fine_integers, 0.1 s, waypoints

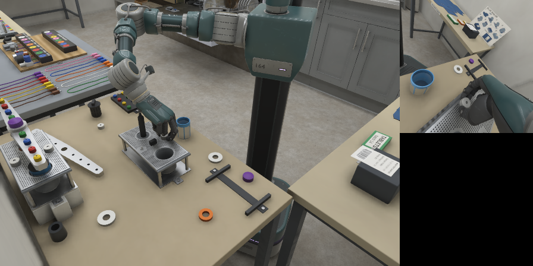R 425 -235 887, -1 0 -100, 2 100 0, 17, tips 16 32 124, 24 61 125, 6 65 125, -10 40 62, -21 39 56. Base. Camera 1062 175 1458, -73 -33 -60, -40 92 -1
42457,-23544,88697,-332,-31294,13,1680,1573,3155,12360,2367,6147,12501,645,6522,12516,-975,3993,6193,-2061,3908,5594,0,0,0

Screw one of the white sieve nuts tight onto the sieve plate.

42538,-23727,88697,-9396,-29917,101,265,1554,4020,12077,2254,5577,12327,606,5838,12273,-975,3993,5893,-2061,3908,5394,33,1,0
